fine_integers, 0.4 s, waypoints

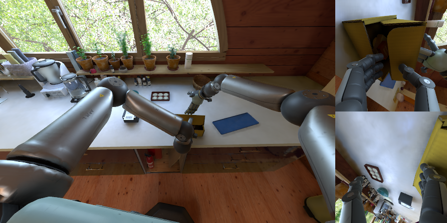R 770 -40 134, 40 42 -82, -88 -9 -47, 126, tips 0 -75 145, 23 73 147, 0 74 147, -23 74 146. L 581 -51 118, 85 -18 -50, 48 -11 87, 34, tips 0 26 145, 23 -26 147, 0 -26 147, -23 -26 147. Base. Head 9 45. Camera 136 12 667, 70 11 -71, 16 -99 0
76981,-3990,13449,-19571,16015,-570,12610,0,-7546,14489,2303,7294,14708,0,7396,14684,-2303,7431,14628,58147,-5089,11761,17160,13776,8151,3433,0,2615,14464,2303,-2575,14696,0,-2587,14663,-2303,-2608,14655,0,0,0,1578,7822

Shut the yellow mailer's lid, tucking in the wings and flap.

74641,-4214,15759,-19358,16218,-530,12610,0,-7574,14476,2303,7377,14676,0,7367,14698,-2303,7394,14698,58041,-5094,11483,17515,14282,7492,4142,0,3123,14527,2303,-2875,14696,0,-2887,14663,-2303,-2908,14655,39,-53,-2,1571,7824
